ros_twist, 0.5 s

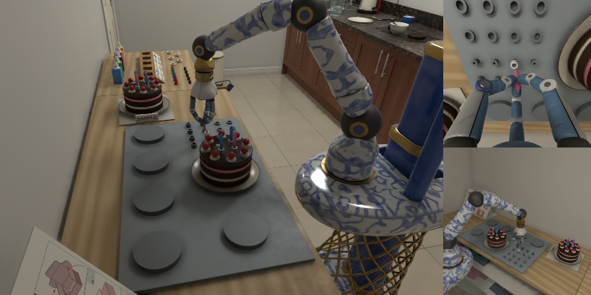R 467 -286 98, 1 0 -100, 49 87 0, 4, tips 0 -9 145, 10 5 146, -10 4 146. Base. Camera 631 716 645, -19 -82 -55, -98 21 2

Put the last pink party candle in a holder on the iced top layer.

twist: {linear: {x: -0.015, y: -0.012, z: 0.003}, angular: {x: 0.00, y: 0.00, z: 0.00}}
gripper: {position: 0.000}
thumb: {thumb_x: 0.000, thumb_y: 0.000, thumb_z: 0.000}
index: {index_x: 0.000, index_y: 0.000, index_z: 0.000}
middle: {middle_x: 0.002, middle_y: 0.000, middle_z: 0.000}
cmd_vel: {linear: {x: 0.000, y: 0.000}, angular: {z: 0.000}}
